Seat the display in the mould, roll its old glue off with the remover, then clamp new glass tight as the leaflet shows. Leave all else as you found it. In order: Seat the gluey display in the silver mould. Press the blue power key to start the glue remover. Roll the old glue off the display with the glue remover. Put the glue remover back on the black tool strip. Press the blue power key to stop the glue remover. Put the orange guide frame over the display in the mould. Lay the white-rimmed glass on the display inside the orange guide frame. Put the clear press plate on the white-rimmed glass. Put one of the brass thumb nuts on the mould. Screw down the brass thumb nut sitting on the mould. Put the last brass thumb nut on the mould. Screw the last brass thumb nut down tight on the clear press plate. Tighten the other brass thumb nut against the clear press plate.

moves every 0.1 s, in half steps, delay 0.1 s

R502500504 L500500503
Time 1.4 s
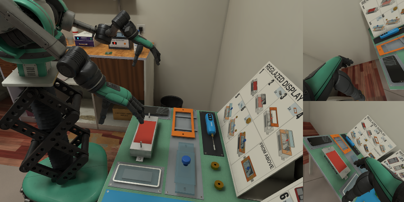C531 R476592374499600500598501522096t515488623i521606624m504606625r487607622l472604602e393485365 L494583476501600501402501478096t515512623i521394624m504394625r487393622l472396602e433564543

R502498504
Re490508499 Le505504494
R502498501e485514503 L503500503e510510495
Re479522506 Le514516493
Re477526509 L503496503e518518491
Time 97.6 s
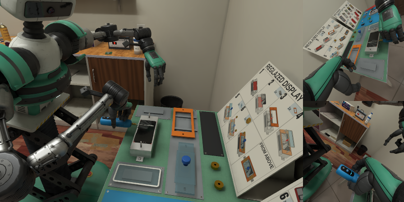C531 R464620408485599502509500600027t515526623i523568625m506568624r492533586l479539594e422592319 L503599460501600499441501581042t515482624i524425625m506424625r490460566l479461560e439564547

hold
R500502503
hold
R500500503
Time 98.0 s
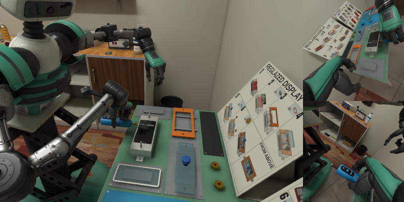C531 R464620408485599502509500600027t515526624i523568625m506568624r492533586l479539594e423593319 L503599460501600499441501581042t515482624i524425625m506424625r490460566l479461560e439564547

R500500503
hold
R500502503
hold
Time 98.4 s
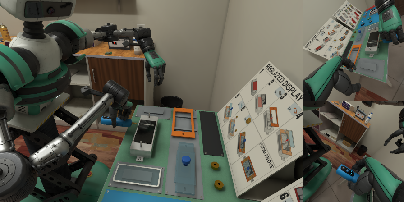C531 R464620408485599501509500600027t515526624i523568625m506568624r492533586l479539594e423593320 L503599460501600499441501581042t515482624i524425625m506424625r490460566l479461560e439564547

R500502503
hold
hold
hold
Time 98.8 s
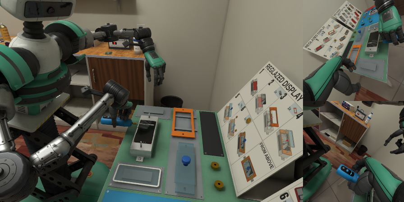C531 R464620409485599501509500600027t515526624i523568625m506568624r492533586l479539594e423593320 L503599460501600499441501581042t515482624i524425625m506424625r490460566l479461560e439564547

hold
hold
hold
hold
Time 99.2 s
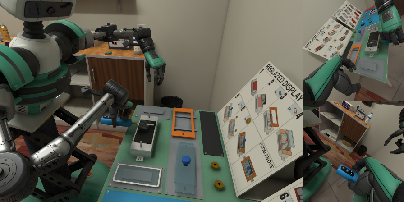C531 R464620409485599501509500600027t515526624i523568625m506568624r492533586l479539594e423593320 L503599460501600499441501581042t515482624i524425625m506424625r490460566l479461560e439564547

hold
hold
hold
hold
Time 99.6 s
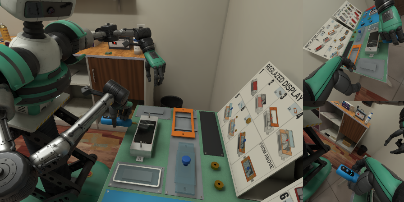C531 R464620409485599501509500600027t515526624i523568625m506568624r492533586l479539594e423593320 L503599460501600499441501581042t515482624i524425625m506424625r490460566l479461560e439564547

hold
hold
hold
hold
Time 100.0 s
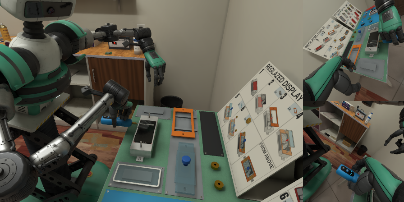C531 R464620409485599501509500600027t515526624i523568625m506568624r492533586l479539594e423593320 L503599460501600499441501581042t515482624i524425625m506424625r490460566l479461560e439564547

hold
hold
hold
hold
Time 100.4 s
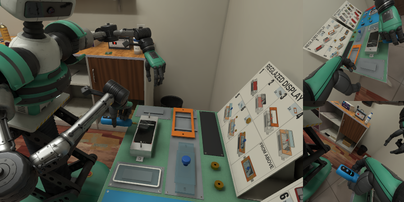C531 R464620409485599501509500600027t515526624i523568625m506568624r492533586l479539594e423593320 L503599460501600499441501581042t515482624i524425625m506424625r490460566l479461560e439564547

R499500502
hold
R499500504
hold
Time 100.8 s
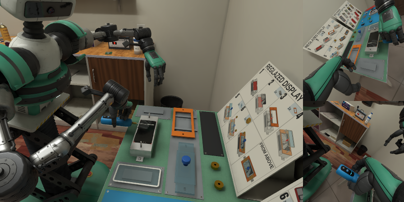C531 R464620409485599501509500600027t515526623i523568625m506568624r492533586l479539594e423593320 L503599460501600499441501581042t515482624i524425625m506424625r490460566l479461560e439564547

R499500504
hold
R500500503
R500500503
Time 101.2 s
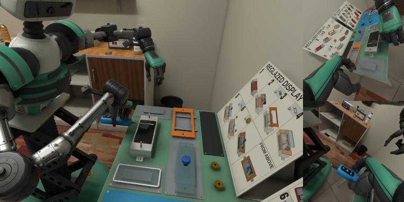C531 R464620410485599501509500600027t515526623i523568625m506568624r492533586l479539594e424593320 L503599460501600499441501581042t515482624i524425625m506424625r490460566l479461560e439564547

hold
hold
R500502503
hold
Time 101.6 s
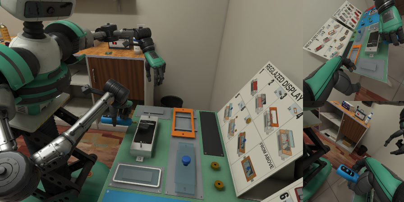C531 R464620410485599501509500600027t515526623i523568625m506568624r492533586l479539594e424593321 L503599460501600499441501581042t515482624i524425625m506424625r490460566l479461560e439564547

R500502503
R500500503
hold
R500500503
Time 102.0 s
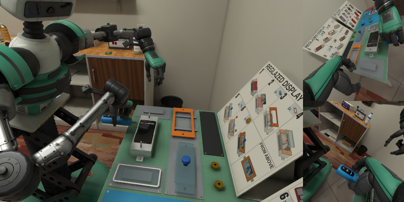C531 R464620411485599502509500600027t515526623i523568625m506568624r492533586l479539594e424593321 L503599460501600499441501581042t515482624i524425625m506424625r490460566l479461560e439564547

R500502503
R499502504
hold
R500500503
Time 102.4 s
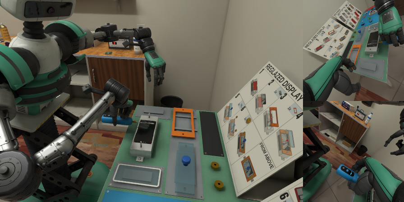C531 R464620411485599502509500600027t515526623i523568625m506568624r492533586l479539594e425593321 L503599460501600499441501581042t515482624i524425625m506424625r490460566l479461560e439564547

hold
R500502503
R500502503
hold
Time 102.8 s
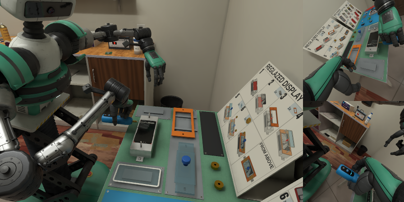C531 R464620412485599502509500600027t515526623i523568625m506568624r492533586l479539594e425594322 L503599460501600499441501581042t515482624i524425625m506424625r490460566l479461560e439564547

R500500503
hold
R500502503
R500502503
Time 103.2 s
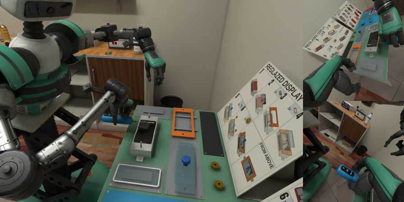C531 R465620412485599502509500600027t515526623i523568625m506568624r492533586l479539594e425594322 L503599460501600499441501581042t515482624i524425625m506424625r490460566l479461560e439564547

hold
hold
R500502503
hold
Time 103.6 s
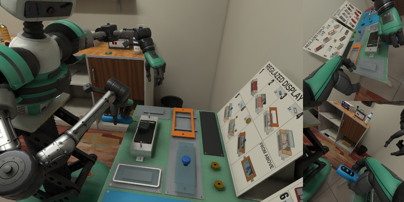C531 R465620412485599502509500600027t515526623i523568625m506568624r492533586l479539594e426594322 L503599460501600499441501581042t515482624i524425625m506424625r490460566l479461560e439564547

R500500503
R500500503
hold
R499502504
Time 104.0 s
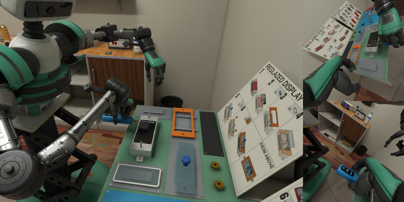C531 R465620413485599502509500600027t515526623i523568625m506568624r492533586l479539594e426594323 L503599460501600499441501581042t515482624i524425625m506424625r490460566l479461560e439564547

hold
hold
R500500503
hold
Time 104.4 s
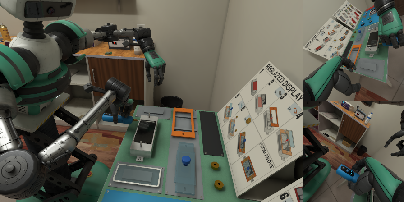C531 R465620413485599502509500600027t515526623i523568625m506568624r492533586l479539594e426594323 L503599460501600499441501581042t515482624i524425625m506424625r490460566l479461560e439564547

R500502503
R500502503
hold
hold
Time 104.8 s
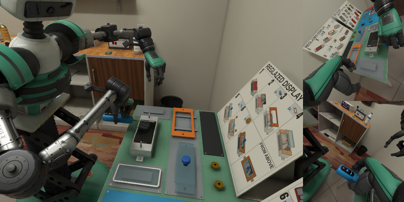C531 R465620414485599502509500600027t515526623i523568625m506568624r492533586l479539594e427594323 L503599460501600499441501581042t515482624i524425625m506424625r490460566l479461560e439564547

R500502503
hold
R500500503
R500500503
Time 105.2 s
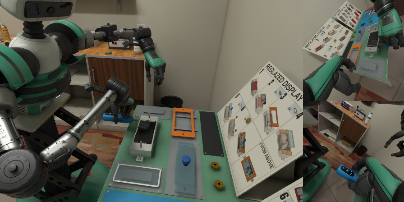C531 R465620415485599502509500600027t515526624i523568625m506568624r492533586l479539594e427594324 L503599460501600499441501581042t515482624i524425625m506424625r490460566l479461560e439564547

hold
R500502503
hold
R500500503
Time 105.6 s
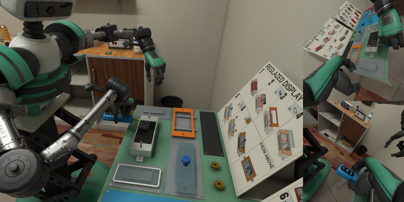C531 R465620415485599502509500600027t515526623i523568625m506568624r492533586l479539594e427594324 L503599460501600499441501581042t515482624i524425625m506424625r490460566l479461560e439564547

R499500504
hold
R500502503
hold
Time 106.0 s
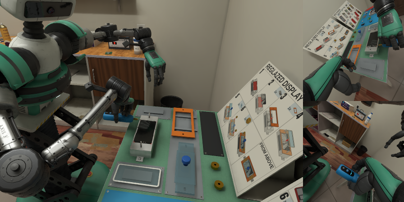C531 R465620416485599502509500600027t515526623i523568625m506568624r492533586l479539594e428594324 L503599460501600499441501581042t515482624i524425625m506424625r490460566l479461560e439564547

R500502503
hold
R500500503
R500500503
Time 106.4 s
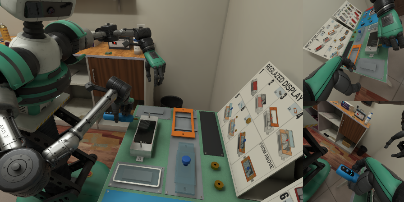C531 R465620416485599502509500600027t515526623i523568625m506568624r492533586l479539594e428595325 L503599460501600499441501581042t515482624i524425625m506424625r490460566l479461560e439564547

hold
hold
hold
hold
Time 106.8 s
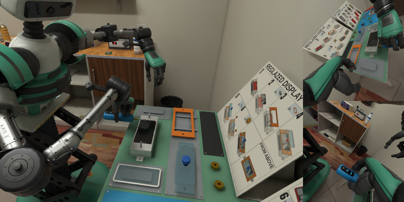C531 R465620416485599502509500600027t515526623i523568625m506568624r492533587l479539594e428595325 L503599460501600499441501581042t515482624i524425625m506424625r490460566l479461560e439564547

R499502502
hold
hold
hold
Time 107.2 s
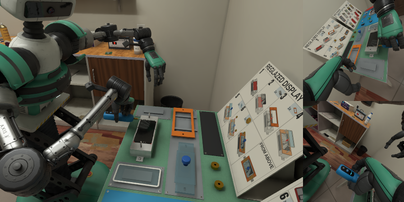C531 R465620417485599502509500600027t515526623i523568625m506568624r492533586l479539594e428595325 L503599460501600499441501581042t515482624i524425625m506424625r490460566l479461560e439564547

hold
hold
hold
hold
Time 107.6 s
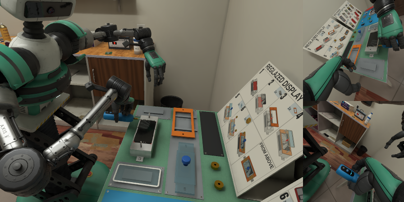C531 R465620417485599502509500600027t515526623i523568625m506568624r492533587l479539594e428595325 L503599460501600499441501581042t515482624i524425625m506424625r490460566l479461560e439564547

hold
hold
hold
hold
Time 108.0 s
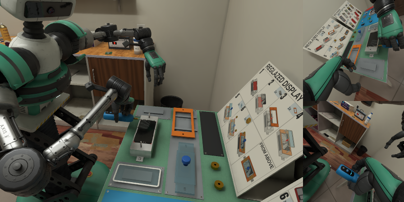C531 R465620417485599502509500600027t515526623i523568625m506568624r492533586l479539594e428595325 L503599460501600499441501581042t515482624i524425625m506424625r490460566l479461560e439564547

hold
hold
hold
hold
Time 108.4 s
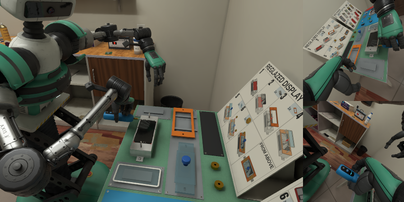C531 R465620417485599502509500600027t515526624i523568625m506568624r492533587l479539594e428595325 L503599460501600499441501581042t515482624i524425625m506424625r490460566l479461560e439564547

hold
R500488500
R498476499
R495466488
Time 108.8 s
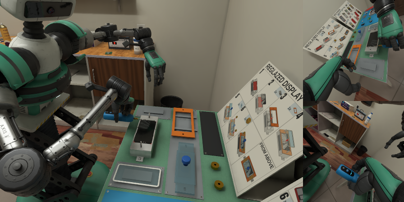C531 R465619416485599501509500600027t515527623i523568625m506568625r492534587l479539594e429594325 L503599460501600499441501581042t515482624i524425625m506424625r490460566l479461560e439564547

R489468475500502503500
R481478455r499499498
R474492441499504502500r499497495
R475504442500504500500r499496493
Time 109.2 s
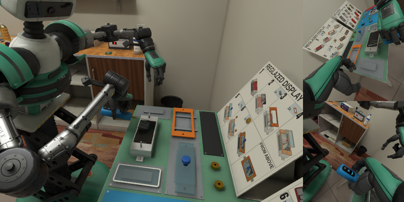C531 R462614410484599502510500600027t514527623i523568625m506568625r491535589l479539594e423591319 L503599461501600499441501581042t515482624i524425625m506424625r490460566l479461560e439564547

R482510456500504500500t503526491r498497495
R491514477r499498498
R496516492r500501503
R498514499
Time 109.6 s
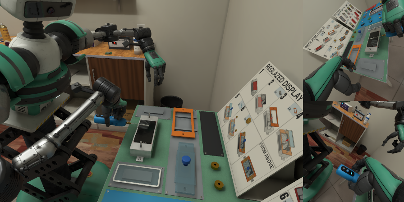C531 R459616403484599502512500599027t514527623i523568625m506568625r489532584l479539594e417590315 L503599460501600499441501581042t515482624i524425625m506424625r490460566l479461560e439564547

R500512500
R500512500r501503504
R500512500r501504506
R500512500r500506508
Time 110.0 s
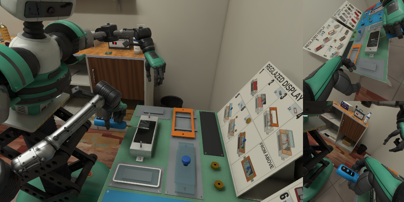C531 R459619403484599502512500599027t514527623i523568625m506568625r490533586l479539594e416591315 L503599460501600499441501581042t515482624i524425625m506424625r490460566l479461560e439564547

R500512500r500506509
Rr499507509
hold
hold
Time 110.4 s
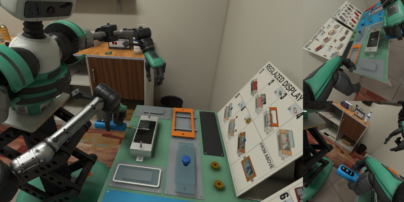C531 R460620402485599502512500599027t515527624i523568625m506568625r492534587l479539594e415591314 L503599460501600499441501581042t515482624i524425625m506424625r490460566l479461560e439564547

hold
hold
hold
hold
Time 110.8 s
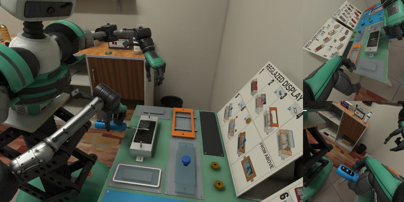C531 R460620402486599502512500599027t515527624i523568625m506568625r492534587l479539594e415591314 L503599460501600499441501581042t515482624i524425625m506424625r490460566l479461560e439564547

hold
hold
hold
hold
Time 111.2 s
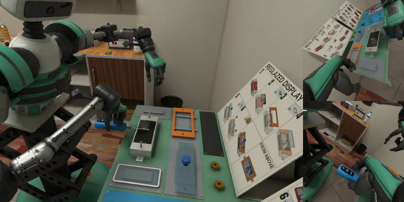C531 R460620402486599502512500599027t515527624i523568625m506568625r492534587l479539594e415591314 L503599460501600499441501581042t515482624i524425625m506424625r490460566l479461560e439564547

hold
hold
hold
hold
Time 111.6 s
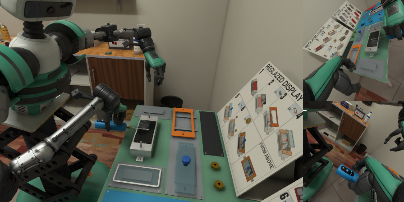C531 R460620402486599502512500599027t515527624i523568625m506568625r492534587l479539594e415591314 L503599460501600499441501581042t515482624i524425625m506424625r490460566l479461560e439564547

hold
hold
hold
hold
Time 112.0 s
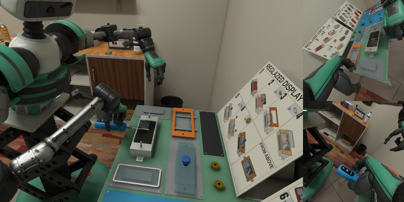C531 R460620402486599502512500599027t515527624i523568625m506568625r492534587l479539594e415591314 L503599460501600499441501581042t515482624i524425625m506424625r490460566l479461560e439564547

hold
R497502503
hold
R497502503500500503500
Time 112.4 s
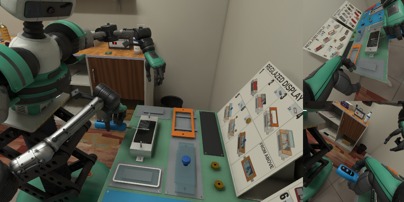C531 R459620403486599502512500599027t515527624i523568625m506568625r492534587l479539594e415591315 L503599460501600499441501581042t515482624i524425625m506424625r490460566l479461560e439564547

R497500503
hold
R500500503
R500502503
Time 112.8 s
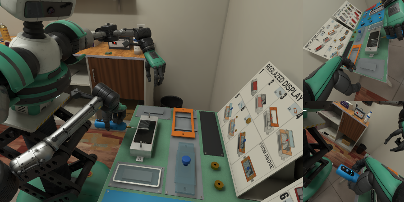C531 R459620403486599502513500599027t515527624i523568625m506568625r492534587l479539594e415591315 L503599460501600499441501581042t515482624i524425625m506424625r490460566l479461560e439564547

R500502503
hold
R500502503
R500502503
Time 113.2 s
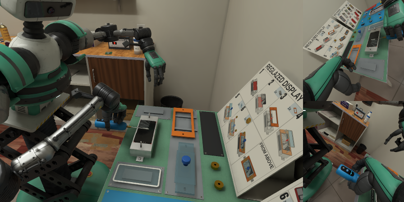C531 R459620404486599502513500599027t515527624i523568625m506568625r492534587l479539594e416591315 L503599460501600499441501581042t515482624i524425625m506424625r490460566l479461560e439564547

R499500504
hold
hold
R500502503
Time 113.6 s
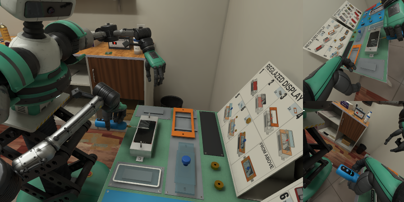C531 R459620404486599502513500599027t515527624i523568625m506568625r492534587l479539594e416592315 L503599460501600499441501581042t515482624i524425625m506424625r490460566l479461560e439564547

hold
R500502503
R500500503
R499500504
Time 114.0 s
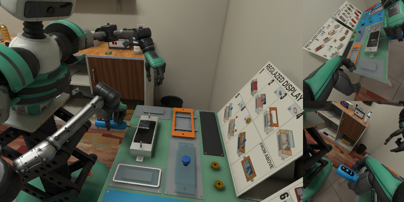C531 R459620405486599502513500599027t515527624i523568625m506568625r492534587l479539594e417592315 L503599460501600499441501581042t515482624i524425625m506424625r490460566l479461560e439564547

hold
R500502503
R500502503
hold
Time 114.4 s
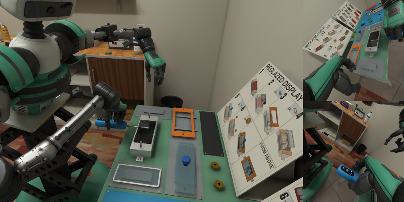C531 R460620405486599502513500599027t515527624i523568625m506568625r492534587l479539594e417592316 L503599460501600499441501581042t515482624i524425625m506424625r490460566l479461560e439564547

R499502502
R500500503
hold
R500502503
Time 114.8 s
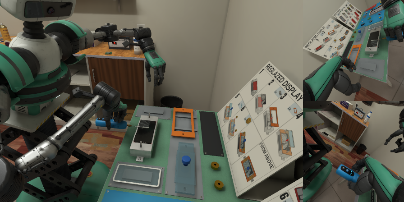C531 R460620406486599502513500599027t515527624i523568625m506568625r492534587l479539594e417592316 L503599460501600499441501581042t515482624i524425625m506424625r490460566l479461560e439564547

hold
R500502503
R500500503
hold
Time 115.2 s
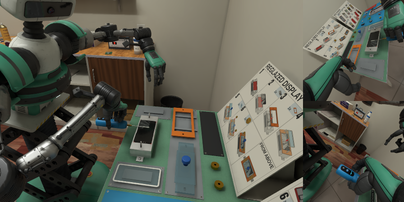C531 R460620406486599502513500599027t515527624i523568625m506568625r492534587l479539594e418592316 L503599460501600499441501581042t515482624i524425625m506424625r490460566l479461560e439564547

R500502503
R499502504
hold
hold
